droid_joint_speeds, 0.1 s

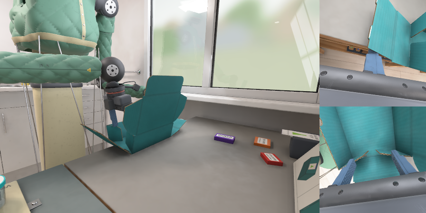R joints 29 29 -64 104 43 -82 -29, 581 -11 828, 1 18 -98, 100 0 1, 82. L joints -26 8 7 113 26 -45 -6, 512 329 768, 69 -15 -71, 0 -98 21, 0. Torso joints 922. Base. Camera 1059 -353 1004, -64 75 -17, 76 65 2

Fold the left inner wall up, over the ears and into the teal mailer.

[0.00, 0.00, 0.00, 0.00, 0.00, 0.00, 0.00, 0.23, 0.04, -0.06, 0.01, 0.39, 0.10, -0.56, 0.22, 1.00, -0.001, 0.000, 0.000, 0.00]
